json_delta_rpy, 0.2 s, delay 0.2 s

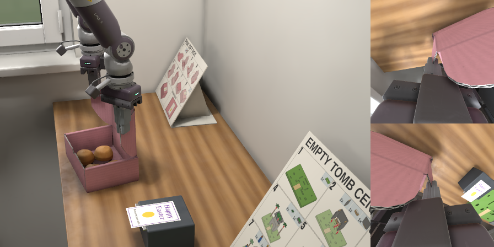R 462 -124 1036, 2 0 -100, 61 -79 1, 2. L 444 124 1037, 1 0 -100, -48 -88 -1, 2. Base. Camera 173 -1297 1673, 32 83 -46, 93 -36 1

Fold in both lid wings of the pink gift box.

{"right": {"position": {"x": -1.3, "y": 13.3, "z": -0.2}, "rotation": {"roll": -0.1, "pitch": -0.2, "yaw": -17.9}, "grip": 0.00}, "left": {"position": {"x": 2.0, "y": -13.6, "z": 0.1}, "rotation": {"roll": 0.0, "pitch": 0.2, "yaw": 17.9}, "grip": 0.00}}
